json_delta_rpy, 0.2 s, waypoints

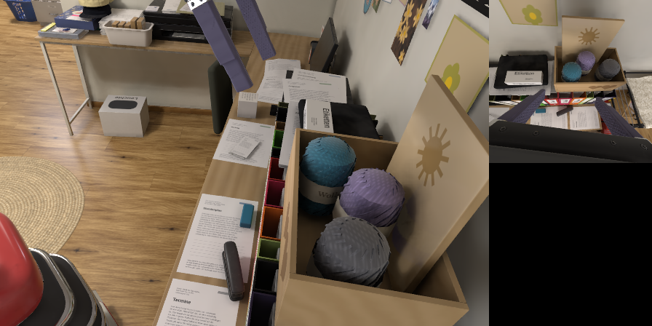R 541 -371 582, 24 -48 -84, -89 -46 1, 121. Camera 184 -693 781, 57 52 -64, 71 -70 7

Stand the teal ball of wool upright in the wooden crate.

{"arm": {"position": {"x": -1.4, "y": 2.2, "z": -0.1}, "rotation": {"roll": 0.3, "pitch": 0.1, "yaw": 0.0}}}
